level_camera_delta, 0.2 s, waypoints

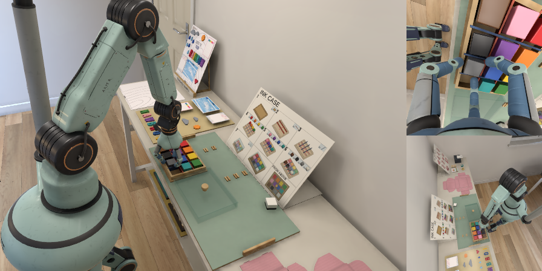R -98 788 908, 2 100 5, 98 -3 21, 47, tips 0 -31 146, 28 16 146, -27 16 146. Base. Camera 836, 2 59 81, 100 -4 0

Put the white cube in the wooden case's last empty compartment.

R518481490500500500504t500498500i501501500m498501500 B500500500
